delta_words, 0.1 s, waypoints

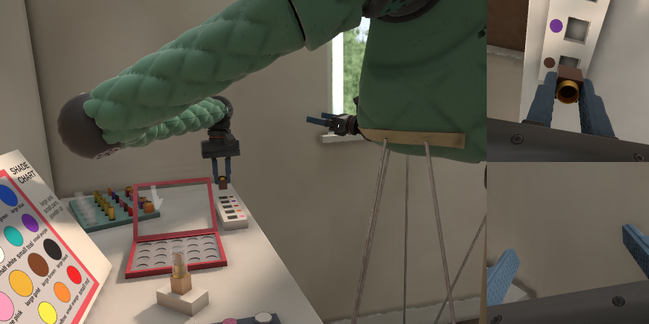R 263 151 1445, -79 -17 58, 59 -1 80, 110. L -80 294 1164, 0 100 0, -98 0 -18, 24. Base. Camera 1155, -1 20 98, 100 5 0

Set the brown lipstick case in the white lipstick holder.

R left 1 tipright 1 L left 1 down 16 near 1 tipaway 0 close 6 B500500500
